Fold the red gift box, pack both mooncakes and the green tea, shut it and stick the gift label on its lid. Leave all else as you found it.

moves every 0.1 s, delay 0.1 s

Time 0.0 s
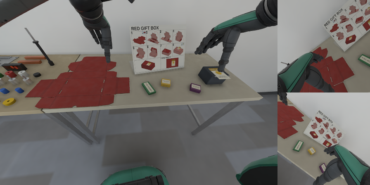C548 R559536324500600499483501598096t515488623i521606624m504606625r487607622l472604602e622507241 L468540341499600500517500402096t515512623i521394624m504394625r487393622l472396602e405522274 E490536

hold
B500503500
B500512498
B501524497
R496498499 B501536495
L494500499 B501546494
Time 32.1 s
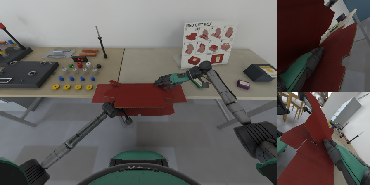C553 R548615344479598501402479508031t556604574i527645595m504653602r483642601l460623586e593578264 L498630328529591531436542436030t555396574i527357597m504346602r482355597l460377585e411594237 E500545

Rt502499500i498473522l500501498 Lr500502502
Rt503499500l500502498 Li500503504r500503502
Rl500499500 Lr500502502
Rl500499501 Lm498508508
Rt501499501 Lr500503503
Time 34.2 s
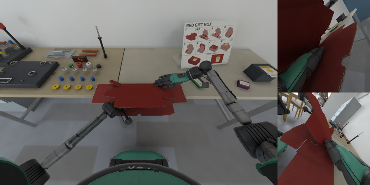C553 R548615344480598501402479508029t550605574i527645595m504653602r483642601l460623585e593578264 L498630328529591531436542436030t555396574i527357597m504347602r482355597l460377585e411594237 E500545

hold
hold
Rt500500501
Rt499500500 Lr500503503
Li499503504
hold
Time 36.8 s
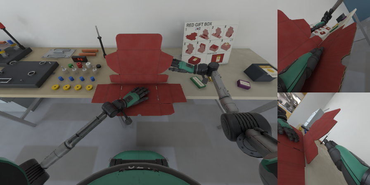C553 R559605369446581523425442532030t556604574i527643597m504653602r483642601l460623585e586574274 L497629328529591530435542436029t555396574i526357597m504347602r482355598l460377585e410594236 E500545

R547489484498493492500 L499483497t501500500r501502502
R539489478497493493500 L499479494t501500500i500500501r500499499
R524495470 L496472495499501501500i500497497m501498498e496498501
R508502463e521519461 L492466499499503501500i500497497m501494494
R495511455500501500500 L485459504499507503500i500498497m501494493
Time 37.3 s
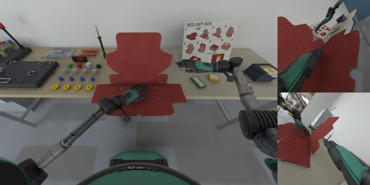C553 R576602356452586516418450527029t556604574i527643597m504653602r483642601l460623585e596572267 L496617326527592527433539436026t556396574i526359600m504351606r482355598l460377585e408592237 E500545

R490514450500502501500r500499500 L477453508499511505500m501496496
R487516448500502502500r499503496 L471452510499514506500
R485516449500502503500 L470453511499516506500
R482516453 L476463512499517507500i500498497
R478515457500500502500 L484475511498517509500
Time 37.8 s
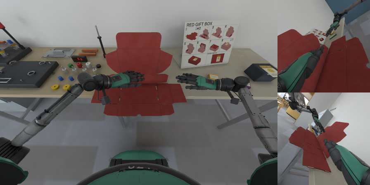C553 R568609330451585518420448529029t556604574i527643597m504653602r482642602l460623585e601583237 L482594330523595520416530455028t556396574i526359600m505347602r482355598l460377585e394577253 E500545

R472514461500499502500r500503496 L494487509499515511500
R466513464500499502500 L502496507501513513500
R461512466501499502500 L509502505502512514500
R458512467501498502500e488505468 L514503504502511515500
R459513466500498502500e488503469 L511502502502507511500
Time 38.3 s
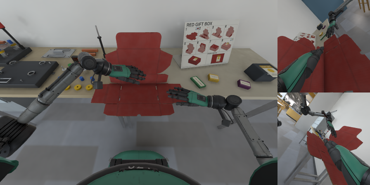C553 R550615311448583518421445527029t556604574i527643597m504653602r483642601l460623585e596587217 L483592334504598517403508477028t556396574i526359600m505347602r482355598l460377585e400572268 E500545

R461514465500498502500e487502469 L505501501
R464514462e486500467 L501501500500500501500
R467514460500499502500e486497465
R471516457500499502500
R474517455501498502500
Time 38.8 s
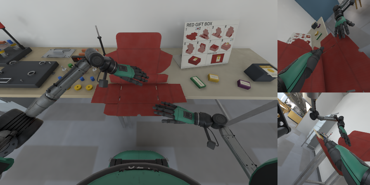C553 R531623291445582517422442525029t556604574i527643597m504653602r483642601l460623585e589586199 L484592334500598518402503479028t556396574i526359600m505347602r482355598l460377585e402572270 E500545

R479520461
R483524471
R489535484
R494544496
R497534501 L500500500
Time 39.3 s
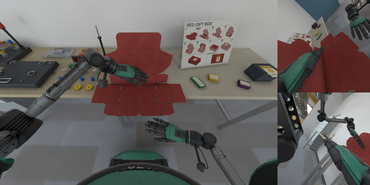C553 R524639278444581517422442524029t556604574i527643597m504653602r483642601l460623585e582586191 L484592334500598518402504479028t556396574i526359600m505347602r482355598l460377585e402572270 E500545

R499514501
hold
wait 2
Li501499499
Lt507505502i500502502m500501501
Lt521526516i498513512m500510509r501504504l500501501
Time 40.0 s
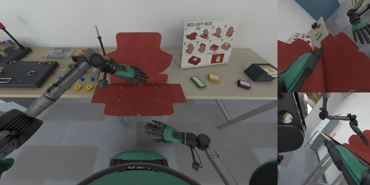C553 R524642278444581517422442524029t556604574i527643597m504653602r483642601l460623585e581587192 L484592334500598518402504479028t556396574i526359600m505347602r482355598l460377585e402572270 E500545

Lt517556535i496525519m499526518r503514513l502504506
Lt488581545i496526518m499530517r504524518l506509511
Lt443589533m499528512r504530517l510516515
Lt448561515i498512506m500518506l509514512
Lt464530501m500514503r501513505
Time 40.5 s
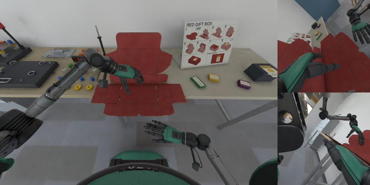C553 R524642278444581517422442524029t556604574i527643597m504653602r483642601l460623585e581587192 L484592334500598518402504479092t540492626i522388622m504383624r487385619l469390598e402572270 E500545

Lt487512497l502503502
L500501501t493500500i500502501m500506500r500504501l501501501
L502515509501503501500t496492500i500506501m500508500r500508500l501505503
R499500502 L505532520502506503500t498489501i500511501m500512500r500512500l501509505
R495503519 L505539522502507503500t499489500i500512500m500512500r500512500
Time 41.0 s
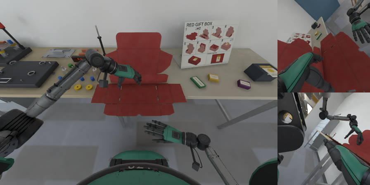C553 R524642278444581517422442524029t556604574i527643597m504653602r483642601l460623585e581587192 L484596337499598519402503482090t515504625i521400626m504398625r487399622l472399604e404573271 E500545

R490506539 L504536517502505502500t500497500i500508500m500510500r500505500l500506503
R490502538 L502530509501503501500t500497500m500505500r500505500
R494495522 L500524504t500495500i500502500m500501500l500504502
R498485506 L500517500t500501500i500499500m500501500r500501500l500501500
R499475498 L500512498501500500500t500498500i501500500r500501500l500502501
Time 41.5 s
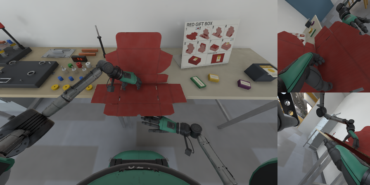C553 R520643291444581517422442524029t556604574i527643597m504653602r483642601l460623585e580593203 L486611343498598520401501489070t515496625i521411626m504410625r487409622l472408608e408576271 E500545

R500472497 L499513498t501492500i500503500m500504500
R501473501 L499513499t501488500i501504500m500504500
R501474505 L499513500t502489500
R500472507 Lt502491500i501504500m500500499
R500474512 Lt502493500i501503500m500499500
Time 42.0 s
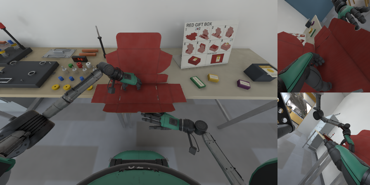C553 R520629292444581516422442524029t556604574i527643597m504653602r483642601l460620588e584591202 L486612344498598522401501488068t514495624i519411625m504414625r487410622l472409609e408576271 E500545

R500477517l500504496 Lt501495500i502502500m500498500
R500482522 Lt502496501
R500486525500500499500 Lt502498501i502501501
R501492528500500498500l496505494 Lm500499500
R501497529499500497500
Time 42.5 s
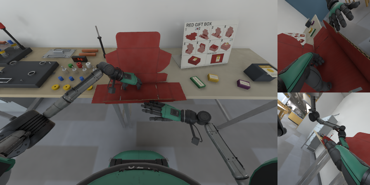C553 R520620301445582516422443524029t556604574i527643597m504653602r483642601l464620589e586593212 L486612344498597522401500488068t513495624i519411625m504412625r487410622l472409609e408576272 E500545

R502502529498501496500l495504494 Lt502499500
R502508528498501495500l495504494
R502516521l494504494
R501523512499501498500
R501519505l494501497
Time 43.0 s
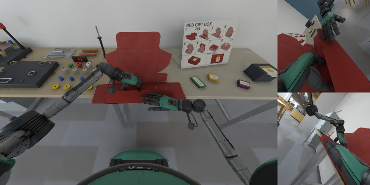C553 R521622312450585515418447524029t556604574i527643597m504653602r483642601l463626581e586594223 L486612344498597522401501488069t513495624i519411625m504411625r487410622l472409609e408576272 E500545

R501511503l494500499
Rr499502497l496498502 Lt502500500i502500500
Rr499502497l496496505
Rr499502497
R501507502r499502496l497495506
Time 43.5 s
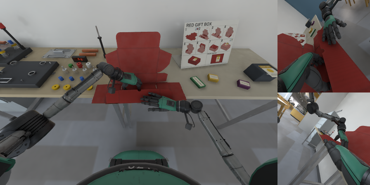C553 R521626313450585517418447523029t556604574i527643597m504653602r483644599l459629576e585595223 L486612344498597522401501488069t513495624i519411625m504411625r487410622l472409609e408576272 E500545

R501509502r499502496l497494508
R501509502r499502496l498493509
Rr499501496l498492510
Rr499501495l498492510
Rr499501497l498491511
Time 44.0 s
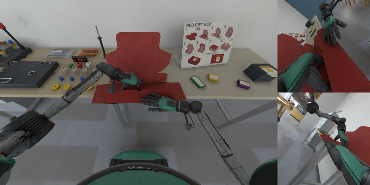C553 R521626313450585518419447523029t556604574i527643597m504653602r482645597l459628577e584595223 L486612344498597522401501488069t513495624i518411625m504411625r487410622l472409609e408576272 E500545

Rr500499502l498490512
Rr501499503l498489513
Rl499488513
Rl499488513
R501509501l499488514
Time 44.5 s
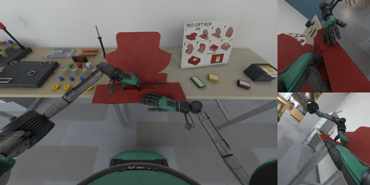C553 R521626313449584518419446523029t556604574i527643597m504653602r483644597l459627580e584595223 L486612344498597522401501488069t513495624i518411625m504411625r487410622l472409609e408576272 E500545

R501511501l499488513
R501514501l499487514
R501514501l499485516
Rl500484516
Rl500482518
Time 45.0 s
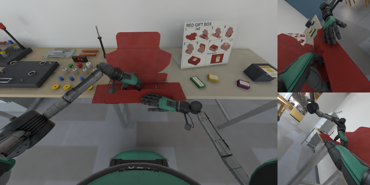C553 R521627314449584519419446522029t556604574i527643597m504653602r483644598l459627580e584595223 L486612344498597522401501488069t513495624i518411625m504411625r487410622l472409609e409576272 E500545

Rl500481518
R501512501l500481518
Rl500481518
Rl500480517
Rl500480517
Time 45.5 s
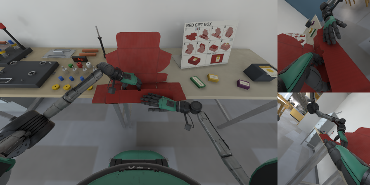C553 R521626314449584520419445522029t556604574i527643597m504653602r483644598l459625582e584595223 L486612344498597522401501488069t513495624i518411625m504411625r487410622l472409609e409576272 E500545

Rl500480517
Rl500480517
Rl500480517
Rl500479517
hold
hold
Rl500478517
Rl500478518
hold
hold
hold
Rl500478517
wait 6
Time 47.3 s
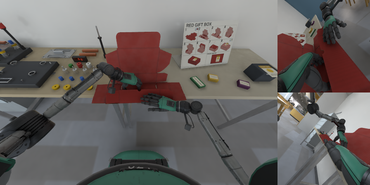C553 R520626314449583520419445521029t556604574i527643597m504653602r483644598l460623585e584595223 L486612344498597522401501488069t513495624i518411625m504411625r487410622l472409609e409576272 E500545

Rl500478517
hold
hold
hold
Rl499477517
hold
hold
hold
hold
hold
hold
hold
hold
Rl500478516
hold
hold
Rl499479516
hold
hold
hold
Rl499479516
hold
hold
hold
Rl499480515
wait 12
Rl499481515
hold
hold
R502500498
R502487494492501498500
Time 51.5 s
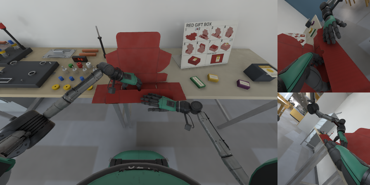C553 R520626314449583520419445521029t556604574i527643597m504653602r483644598l460622586e584595222 L486612344498597522401501488069t513495624i518411625m504411625r487410622l472409609e409576272 E500545

R501485488494501501500
R500491480496501503500l499488507
R499499468498500504500l498495503
R500505462499500503500l499500500
R507501473498500499500l502510494
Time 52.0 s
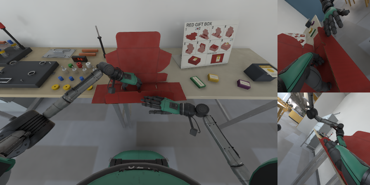C553 R520619302445582517421443523029t556604574i527643597m504653602r483644598l459603601e586592209 L486612344498598522401501488069t513495624i519411625m504411625r487410622l472409609e408576271 E500545

R516491489497500494500l503515490
R527482499495499488500l502513490
R535476501494499484500l500508493
R539473501493500482500l499505495
R540473502494501482500l499504496
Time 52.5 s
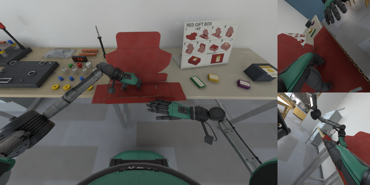C553 R533611296461591512413459526029t556604574i527643597m504653602r483644598l461620588e600583210 L486612344498598522401501488069t513495624i519411625m504411625r487410622l472409609e408576271 E500545

R539476504495503484500e523481510
R536480507495506487500l499502497
R533484513495511489500
R530487520496515491500
R524491523497517494500l500501499
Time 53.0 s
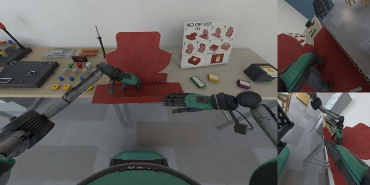C553 R553600300485599506409484539029t556604574i527643597m504653602r483644598l460623586e609575214 L486612344498598522401501488069t513495624i519411625m504411625r487410622l472409609e408576271 E500545

R517494524497517497500l500501499
R508497524499516500500
R502500524500515503500l500501498
R499502523502514507500
R497502522504513510500
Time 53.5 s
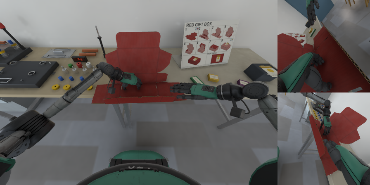C553 R559598312488599507424486564029t556604574i527643597m504653602r483644598l460623585e609576219 L486612344498598522401501488069t513495624i519411625m504411625r487410622l472409609e408576271 E500545

R494503520505512512500l500501499
R492504517505510513500
R494503511504506508500
R498502505l499501498
hold
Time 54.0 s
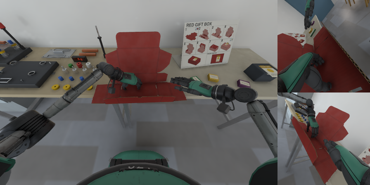C553 R556599319472595517440469574029t556604574i527643597m504653602r483644598l460623585e603582217 L486612344498598522401501488069t513495624i519411625m504411625r487410622l472409609e408576271 E500545

hold
Rl500501499
hold
R500501502l500502498
Rl500502498
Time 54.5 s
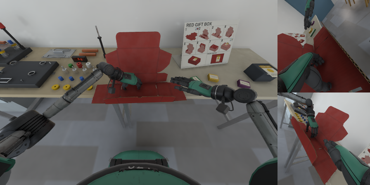C553 R556599320473595518440469574029t556604574i527643597m504653602r483644598l460624585e602582217 L486612344498598522401501488069t513495624i519411625m504411625r487410622l472409609e408576271 E500545

R499501502
R499501502
hold
Rl500499501
Rt510492504i499496505m500498502
Rt522467521i498489512m500490509r501495506l501498503
Rt514438538i496473522m500475518r502484514l503495506
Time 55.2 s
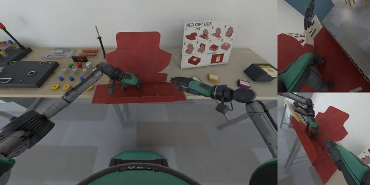C553 R555599320473595518440469574032t562599577i526641600m504652604r483644598l460623585e602582217 L486612344498598522401501488069t513495624i519411625m504411625r487410622l472409609e408576271 E500545

Rt479416544i496473519m500464518r503477517l507489512
Rt441416529m500465512r504470517l509488512
Rt451445511i498487506l508487510
Rt468472498r501487505
Rt489490497l502497502
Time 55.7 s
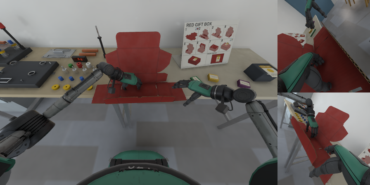C553 R555599320473595518440469574096t524494625i521609623m504607625r487610621l471607600e602582217 L486612344498598522401501488069t513495624i519411625m504411625r487410622l472409609e408576271 E500545

R498502503500501501500t493502500i500496501m500497500r500496500l501497503
R487512510500504501500t497507501i500495501m500494500r500495500l501496503
R474521516500507501500i500494501r500495500
R465519509501506501500i500494500m500494500r500495500l501496502
R462512501502503501500t500503501i500497501m500499501r500495500l500496502
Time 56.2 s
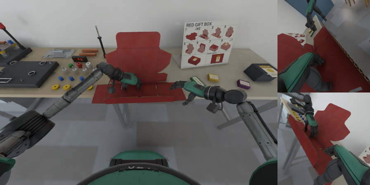C553 R549605324473594519445468577090t515496624i521600625m504601625r487602621l472601604e598586219 L486612344498598522401501488069t513495624i519411625m504411625r487410622l472409609e408576271 E500545

R473506509502500501500t500511501i500494501m500497500e484512508
R487503524t500502500i500498500m500499500e489510523
R495502532t500506500i500495500m500497500
R495501532t500494499i500502499m500499500
R491500529499502499500t499494499
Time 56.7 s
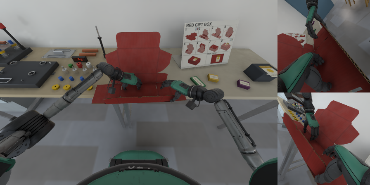C553 R539607332472593521446466577079t516502625i521593626m504597625r487597621l472598606e593590230 L486612344498598522401501488069t513495624i519411625m504411625r487410622l472409609e408576271 E500545

R486502526498503498500t499494499
R479503521495505497500
R473504514492508496500t499500500
R467504506492511495500t500501500
R467503500492512494500
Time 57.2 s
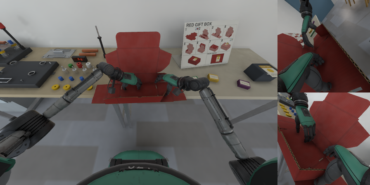C553 R529608342478596515452476584087t514494624i521596625m504597625r487597621l472598606e583594244 L486612344498598522401501488069t513496624i519411625m504411625r487410622l472409609e408576271 E500545

R478501497492509494500t501502500
R494499496492505496500
R519496498491500498500t502501501e504495508
R540493500490496500500
R553493502490494502500
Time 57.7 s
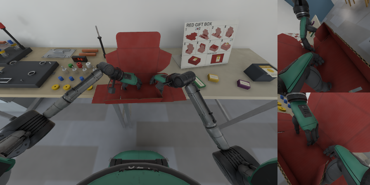C553 R528608340486599502459492591085t515496624i521596625m504597625r487597621l472598606e581593249 L486612344498598522401501488069t513495624i519411625m504411625r487410622l472409609e409576271 E500545

R556495504491494504500
R556497509492494506500
R552500514493494508500
R540502523495496509500
R526503532496498509500
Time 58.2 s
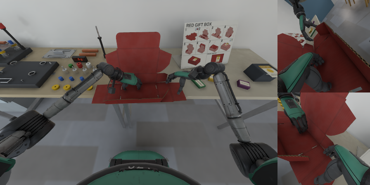C553 R555606344477596486450500586085t515497625i521596625m504597625r487597621l472598606e590586254 L486612344498598522401501488069t513495624i519411625m504411625r487410622l472409609e408576271 E500545

R511505540497499506500
R498507541498499503500
R482508527
R472508508
R478507487500501499500
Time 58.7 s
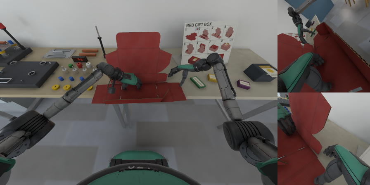C553 R556608359470594482448500586085t515497625i521596625m504597625r487597621l472598606e584581268 L486612344498598522401501488069t513495624i519411625m504411625r487410622l472409609e408576271 E500545

R490505474501502499500
R498503470501504497500
R496503471502505496500
R489503475502508494500e501514470
R481503478502511493500
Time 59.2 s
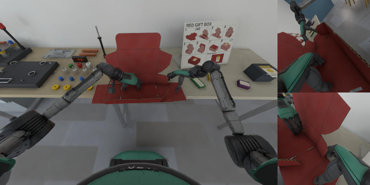C553 R550610346473595487454499589086t515497625i521598625m504597625r487597621l472598606e587589252 L486612344498598522401501488069t513495624i519411625m504411625r487410622l472409609e408576271 E500545

R474503485503510492500i501499501
R471503491503509491500i501499501
R469503496502508491500
R468502499502509492500
R468501502502510493500
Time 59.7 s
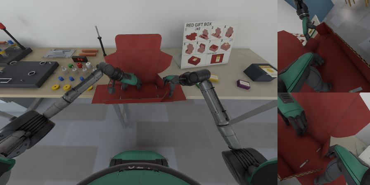C553 R537611340486599495470500595085t515497625i520596626m504597625r487597621l472598606e581593248 L486612344498598522401501488069t513495624i519411625m504411625r487410622l472409609e408576271 E500545

R470502503502510494500t500502500i501500500m500499500r500495500l500499501
R481502503501507496500t500507501i500498500m500498500r501500500l501500500
R492502502t500509501i500497500m500497500r500501500
Rt500506501m500498500
Rt500502500i501500500m499500500
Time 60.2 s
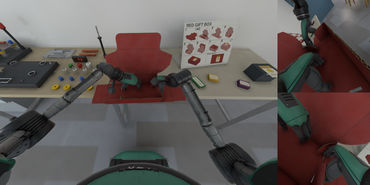C553 R528611340493600499482499598075t515504626i520592626m504595625r488597621l473597606e576595250 L486612344498598522401501488069t513495624i519411625m504411625r487410622l472409609e408576271 E500545

Rt500498499i501502500m500501500
R498501501t500497499l499501500
R492501501500502499500t500494500i500505500m500503500r500503500l499502499
R485502501501505498500t500489499i500507500m500508500r500506500l499505498
R481502501502506497500t501487498i501508499m500510500r500507500l500506497
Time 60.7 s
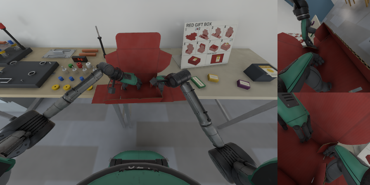C553 R526611340493600500484499599081t514500625i520596626m504597625r487599622l472599605e573595251 L486612344498598522401501488069t513496624i519411625m504411625r487410622l472409609e408576271 E500545

R480502501502506496500t502488498i501509498m500508500r500506500l500505497
R480501501502507497500t503491498i501509497r500504500
R482501501502507497500t504493498i501507498
R488501501i501505498
hold
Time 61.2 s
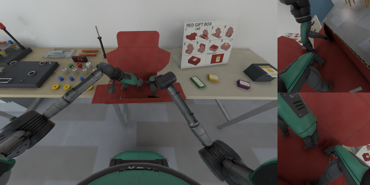C553 R517612340499600504495496600096t515486622i521607624m504606625r487607622l472602603e566596253 L486612344498598522401501488069t513495624i519411625m504411625r487410622l472409609e408576271 E500545

hold
hold
Rt501500500
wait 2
Rt500501501
hold
